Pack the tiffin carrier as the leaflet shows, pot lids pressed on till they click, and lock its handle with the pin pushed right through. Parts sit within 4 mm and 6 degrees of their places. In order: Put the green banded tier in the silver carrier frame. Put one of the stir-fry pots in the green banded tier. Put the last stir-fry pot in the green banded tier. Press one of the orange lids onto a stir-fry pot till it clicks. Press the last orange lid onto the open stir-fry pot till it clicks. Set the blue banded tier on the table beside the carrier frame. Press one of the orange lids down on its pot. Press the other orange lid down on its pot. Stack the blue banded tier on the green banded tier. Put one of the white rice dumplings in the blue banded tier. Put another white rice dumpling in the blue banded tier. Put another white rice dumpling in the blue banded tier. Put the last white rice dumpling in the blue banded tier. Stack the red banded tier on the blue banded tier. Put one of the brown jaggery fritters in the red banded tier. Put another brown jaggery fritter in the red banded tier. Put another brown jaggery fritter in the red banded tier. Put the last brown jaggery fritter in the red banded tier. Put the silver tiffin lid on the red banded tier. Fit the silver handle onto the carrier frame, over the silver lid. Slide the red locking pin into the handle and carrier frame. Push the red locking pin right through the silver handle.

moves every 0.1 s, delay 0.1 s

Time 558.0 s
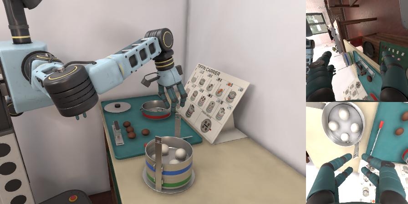C523 R518571422524597506456506590021t519481632i519518630m481519631r481482631e456537361 L408604487538542418499589545112t519566631i519434631m481434631r481566631e321606502

R480519566494489502500
R480521566494489502500
R480521565494489501500e535512545
R480522565494489501500
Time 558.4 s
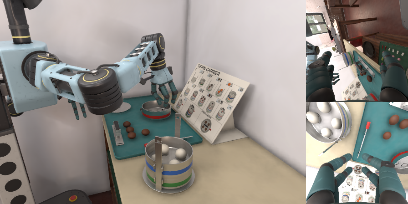C523 R513577441522598502447510584022t519481631i519519631m481519631r481481631e469542373 L408604487538542418499589545112t519566631i519434631m481434631r481566631e321606502

R480521565494489500500
R479522565494489500500
R479522565494488500500
R479522565494488500500
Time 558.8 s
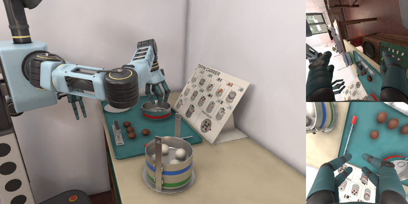C523 R506585464521598496436516575022t519481631i519519631m481519631r481481631e479546390 L408604487538542418499589545112t519566631i519434631m481434631r481566631e321606502

R480522565494488499500
R480522565494488499500
R479522564494488498500
R479522564494488498500
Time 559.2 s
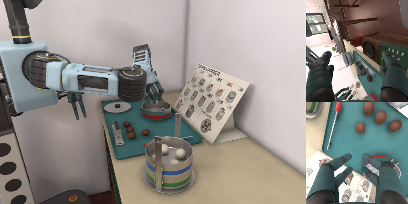C523 R500593485522597492426522564022t519481631i519519631m481519631r481481631e483550412 L408604487538542418499589545112t519566631i519434631m481434631r481566631e321606502

R480522564495488498500
R480522564495488498500
R481522563495489498500
R481521561495490498500
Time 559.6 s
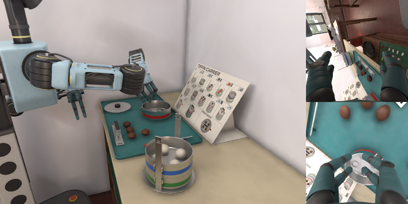C523 R493600506524596487419527552022t519481631i519519631m481519631r481481631e481553434 L408604487538542418499589545112t519566631i519434631m481434631r481566631e321606502

R483519554497492498500
R485516547499494498500
R489513536
R492509527501498499500
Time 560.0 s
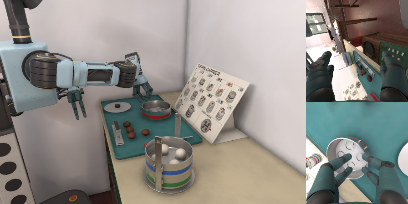C523 R488607524527595485415531544022t519481631i519519631m481519631r481481631e472553454 L408604487538542417499589545112t519566631i519434631m481434631r481566631e321606502

R496505516
hold
hold
R500500499
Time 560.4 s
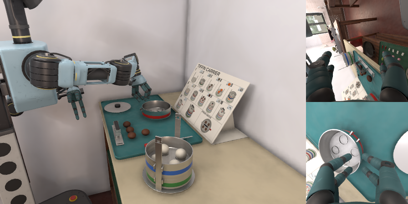C523 R486608530528595486415531543022t519481631i519519631m481519631r481481631e466553461 L408604487538542417499589545112t519566631i519434631m481434631r481566631e321606502

hold
R499500499500500500500
hold
hold
hold
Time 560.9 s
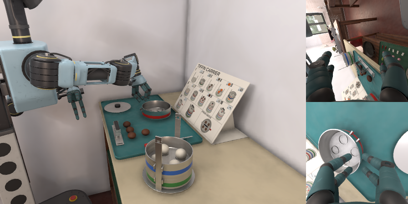C523 R486609530528595486415531543022t519481631i519519631m481519631r481481631e466553461 L408604487538542417499589545112t519566631i519434631m481434631r481566631e321606502

R501507498
R501515498
R501523498
R501525498t500501500m500499500r500501500
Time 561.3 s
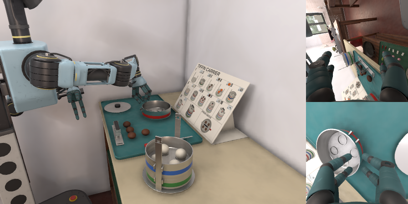C523 R487611530528595486415531543022t519481631i519519631m481519631r481481631e466554461 L408604487538542417499589545112t519566631i519434631m481434631r481566631e321606502

R500524499t500507498i500488496m500488496r500512496
R500521499t500503500i500497500m500497500r500503500
R499516499t500510497i500484494m500484494r500517494
R499511498t500498501i500502501m500502501r500498501
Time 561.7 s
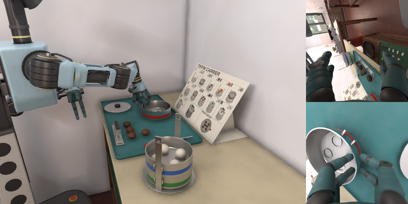C523 R487619530528595486415531543012t519485630i519513630m481513630r481487630e464558462 L408604487538542417499589545112t519566631i519434631m481434631r481566631e321606502

R500506499t500498501i500504501m500504501r500496501
Ri500508503m500508503r500492503
hold
Rt500504501i500497501m500497501r500503501
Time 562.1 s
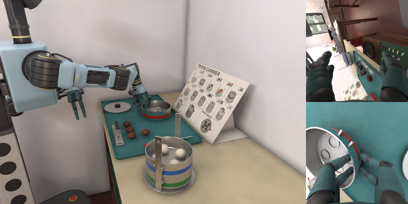C523 R487622529528595486415531543015t519484631i519515630m481515630r481485631e464559462 L408604487538542417499589545112t519566631i519434631m481434631r481566631e321606502

R499499499t500505500r500505500
Rt500505500m500495500r500506499
Rt500506500i500495500m500495500r500506500
Rt500505500i500495500m500495500r500506500
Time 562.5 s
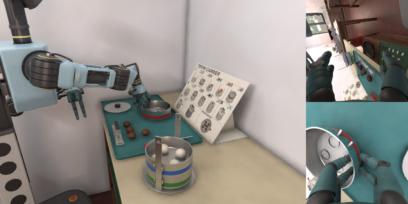C523 R487622529528595486415531543007t519489631i519512631m481511631r481489631e464559462 L408604487538542417499589545112t519566631i519434631m481434631r481566631e321606502

Rt500505500i500495500m500495500r500505500
Rt500501500i500495500m500499500r500502500
Rt500511495i500484492m500484492r500516492
Rt500521487i500470480m500469480r500531479
Rt500529480i500461467m500460467r500540466
Rt500527481i500462469m500462469r500539467
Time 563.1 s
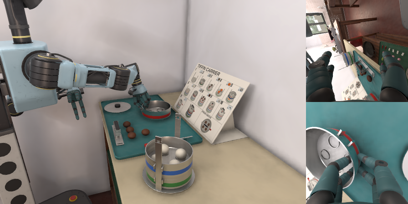C523 R487622529528595486415531543000t519493631i519508631m481508631r481493631e464559462 L408604487538542417499589545112t519566631i519434631m481434631r481566631e321606502

Rm500463470
Ri500464470
hold
hold
R499498498
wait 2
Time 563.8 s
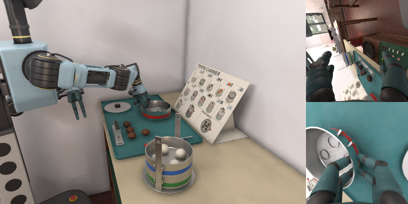C523 R487622529527595486415531543000t518494630i519506630m481506630r481494631e464559461 L408604487538542417499589545112t519566631i519434631m481434631r481566631e321606502

hold
R500494491
R501488483500499500500
R501481471500498500500
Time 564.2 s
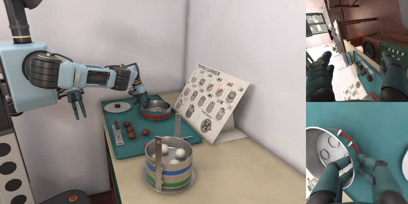C523 R487621529527595486415531543000t518494630i519506630m481506630r481494631e465559461 L408604487538542417499589545112t519566631i519434631m481434631r481566631e321606502

R502475462500497500500
R502469452500494500500
R502465445499491499500
R502462441499489499500
